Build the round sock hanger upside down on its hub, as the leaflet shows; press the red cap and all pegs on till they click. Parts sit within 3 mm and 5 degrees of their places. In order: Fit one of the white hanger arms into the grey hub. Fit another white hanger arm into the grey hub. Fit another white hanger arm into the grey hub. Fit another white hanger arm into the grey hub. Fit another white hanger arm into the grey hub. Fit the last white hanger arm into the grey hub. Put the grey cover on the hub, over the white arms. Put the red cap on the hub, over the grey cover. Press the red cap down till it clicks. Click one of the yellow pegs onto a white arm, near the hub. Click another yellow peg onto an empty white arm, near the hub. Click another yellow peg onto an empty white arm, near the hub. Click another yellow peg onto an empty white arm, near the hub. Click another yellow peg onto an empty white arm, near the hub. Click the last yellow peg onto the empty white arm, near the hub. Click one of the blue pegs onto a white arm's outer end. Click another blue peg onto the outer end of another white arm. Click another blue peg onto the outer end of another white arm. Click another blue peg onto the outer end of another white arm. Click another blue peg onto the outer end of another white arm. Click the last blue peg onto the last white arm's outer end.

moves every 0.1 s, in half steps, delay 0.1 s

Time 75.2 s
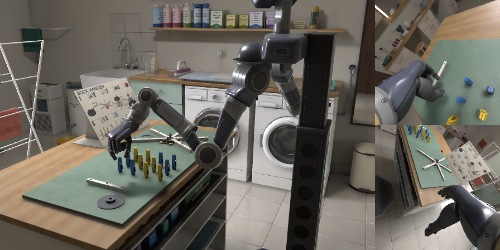C517 R576608710500600500405500468096t515488623i521606624m504606625r487607622l472604602e633610679 L433623551500600500586500552014t515473624i515433626m507457574r490460566l479461559e513615531

L465528443498440499500e466478504
L471542453499450502500e479488509
L478550465499464502500
L489540478500478500500
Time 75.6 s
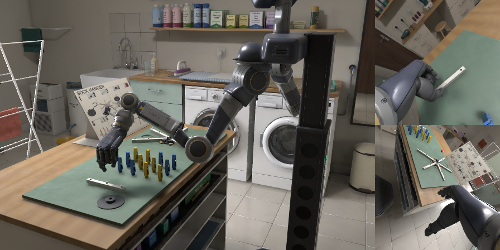C517 R576609709500600500405500468096t515488623i521606624m504606625r487607622l472604602e633610679 L425629539500600500555500583014t515473624i515433626m507457574r490460566l479461559e506611533

L496524491
L502512496499498502500
hold
hold
